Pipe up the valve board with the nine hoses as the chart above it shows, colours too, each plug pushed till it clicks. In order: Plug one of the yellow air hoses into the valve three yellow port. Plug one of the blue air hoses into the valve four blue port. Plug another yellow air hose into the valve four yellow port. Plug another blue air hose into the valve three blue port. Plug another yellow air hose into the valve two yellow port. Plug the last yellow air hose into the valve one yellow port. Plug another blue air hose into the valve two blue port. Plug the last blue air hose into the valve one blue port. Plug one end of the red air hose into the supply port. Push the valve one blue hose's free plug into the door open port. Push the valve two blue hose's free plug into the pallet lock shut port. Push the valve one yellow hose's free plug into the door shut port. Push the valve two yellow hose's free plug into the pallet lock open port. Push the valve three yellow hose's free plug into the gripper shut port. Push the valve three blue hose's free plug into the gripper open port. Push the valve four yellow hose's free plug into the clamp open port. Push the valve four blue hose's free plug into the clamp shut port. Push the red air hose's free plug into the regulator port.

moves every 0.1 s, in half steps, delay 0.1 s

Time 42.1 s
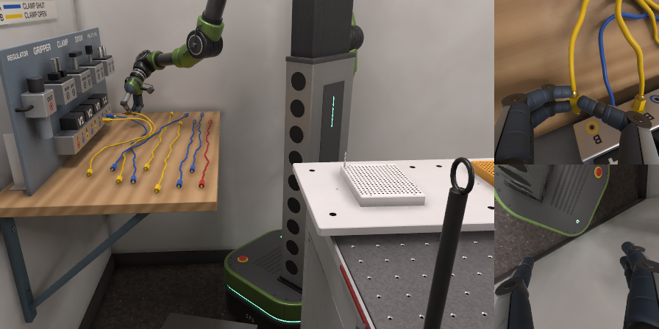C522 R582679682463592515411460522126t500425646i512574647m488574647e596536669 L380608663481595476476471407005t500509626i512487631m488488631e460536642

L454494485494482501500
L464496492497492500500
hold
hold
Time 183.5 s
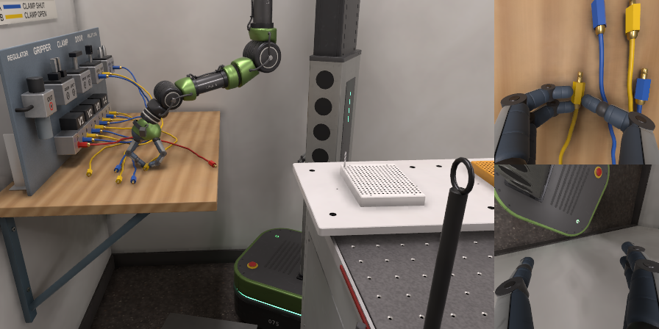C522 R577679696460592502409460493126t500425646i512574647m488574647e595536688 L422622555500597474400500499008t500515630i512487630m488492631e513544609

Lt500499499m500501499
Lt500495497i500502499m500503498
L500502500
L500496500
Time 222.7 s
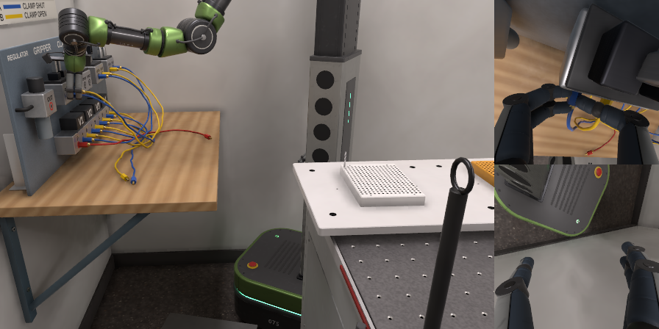C522 R578679696460592502409460493126t500425646i512574647m488574647e595536688 L372567561480597513472481594003t500508627i512487632m488487629e462525580

L481498499
L488498499
L496498499
L502498501
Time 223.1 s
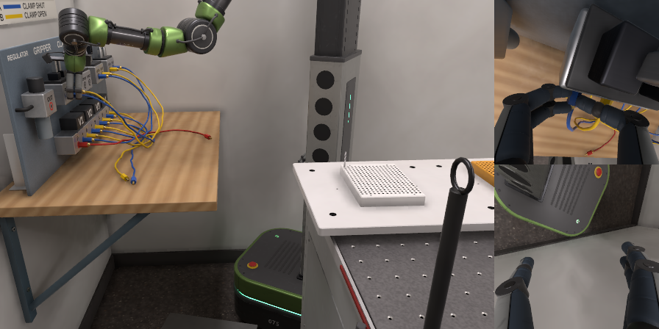C522 R578679696460592502409460493126t500425646i512574647m488574647e595536688 L372567561479597513472481594003t500508627i512487632m488487629e462526580

L509498501
hold
hold
Lt500486490i500518489m500510494
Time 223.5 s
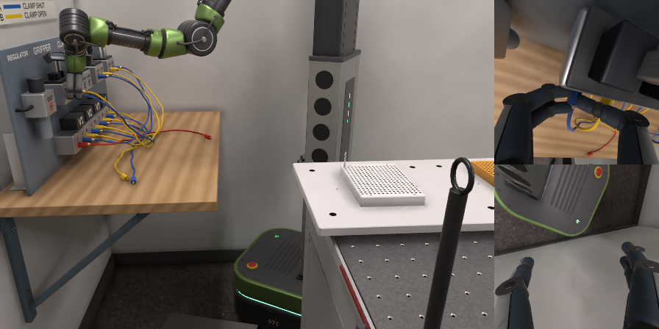C522 R577679696460592502408460493126t500425646i512574647m488574647e594536688 L372567561479597513473481594003t500508627i512487632m488488629e463526580

Lt500487491i500516490m500509495
Lt500485490i500518489m500510494
Lt500484488i500519488m500512493
L506498502498500499500t500485490i500518489m500511494
L503498502t500492495i500512493m500507497
L502498501t500506501i500500497m500498500
Lt500510502i500497498m500496501
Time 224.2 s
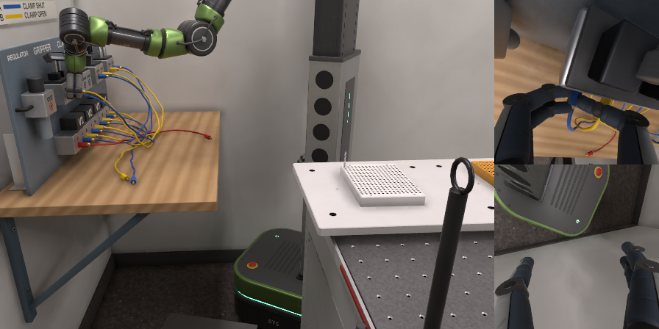C522 R577679696460592502408460493126t500425646i512574647m488574647e595536688 L372567561479597512473482594004t500508627i512487632m488488630e463526580

Lt500511503i500496498m500496501
Lt500509503m500497501
Lt500503501i500498500
Lt500499500i500500501m500499500
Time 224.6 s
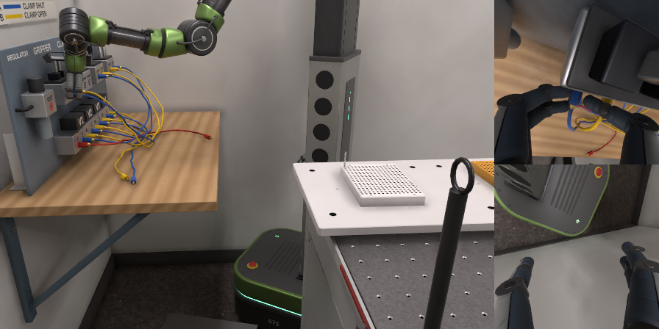C522 R577679696460592502409460493126t500425646i512574647m488574647e595536688 L372567561479597512472482594019t500519630i512483630m488483631e463526580

L506488499
L514468498m500501500
L526462494500490500500t500501500i500499500m500500499
L540472489498478499500t500501500i500499500m500500499
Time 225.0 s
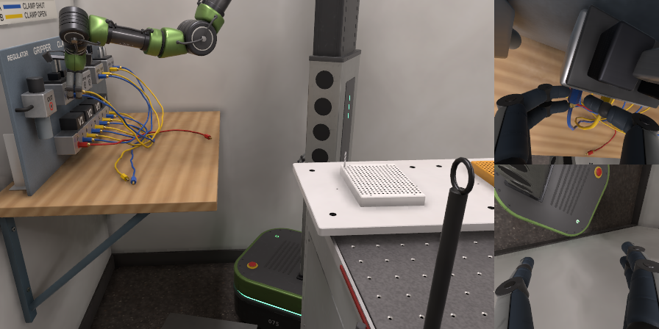C522 R577679696460592502409460493126t500425646i512574647m488574647e595536688 L373564561479597512472482594017t500518630i512483631m488483631e464527580

L549494486497466498500t500502500i500498500m500498500
L555510485495458497500i500498500
L555518485493454495500
L556520483493452495500
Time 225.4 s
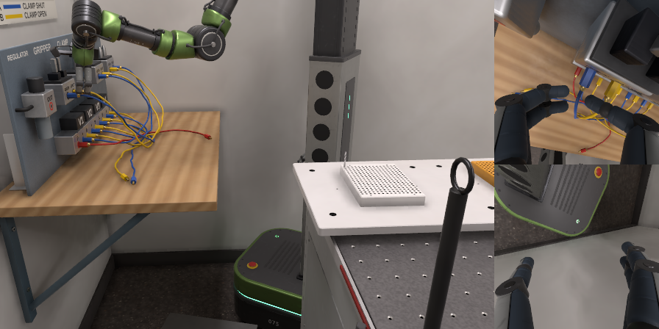C522 R577679696460592502409460493126t500425646i512574647m488574647e595536688 L380563558479598506454485587021t500520630i512481631m488482630e473533584

L556522483492452497500
L558522485494454498500
L555524485494454498500
L553528484493454495500
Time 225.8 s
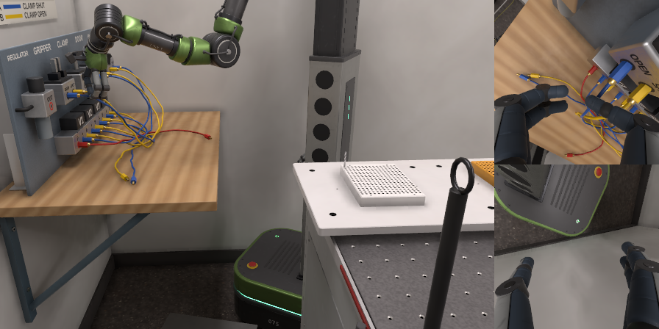C522 R577679696460592502409460493126t500425646i512574647m488574647e595536688 L390567555480598497431488572022t500520630i512481631m488481631e484538590

L549534483493452495500
L544538483493452495500
L542544483493452495500
L537550482492454497500
